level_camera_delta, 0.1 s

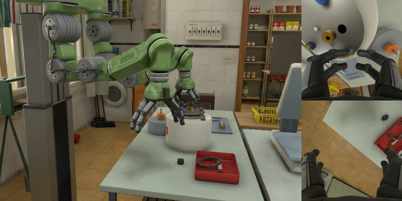R 28 275 870, 0 100 1, 87 0 50, 126, tips 19 -85 140, 18 85 140, -18 85 140, -18 -85 140. L 185 316 1356, 11 98 15, -81 0 59, 20, tips 19 19 130, 18 -18 131, -18 -18 130, -18 18 130. Base. Camera 503, 0 21 98, 100 -1 0

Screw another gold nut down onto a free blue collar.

R500500500t500500500i500500500m500500500r500500501 L494500503500449499501t500500500i500499500m500500500r500500500 B500500500
